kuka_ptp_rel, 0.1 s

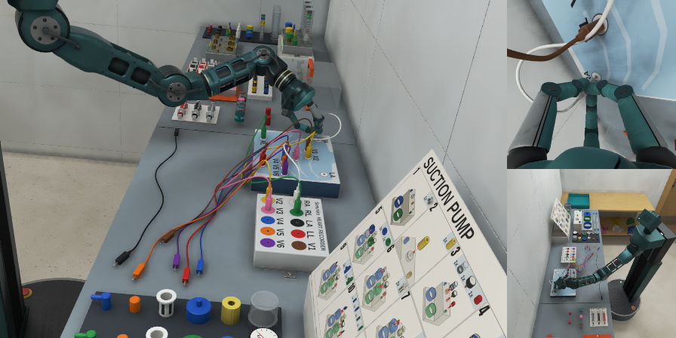R joints -12 55 54 -54 -72 -91, 776 35 80, 56 -9 -83, -32 89 -32, 1, tips 0 -12 152, 0 0 147, -13 7 152. Torso joints 550. Base. Camera 242 -1289 705, 23 85 -48, 97 -22 9

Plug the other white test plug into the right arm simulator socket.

PTP_REL {A1 0.01, A2 -0.02, A3 -0.34, A4 -0.08, A5 0.21, A6 0.30}
GRIP(0.0)
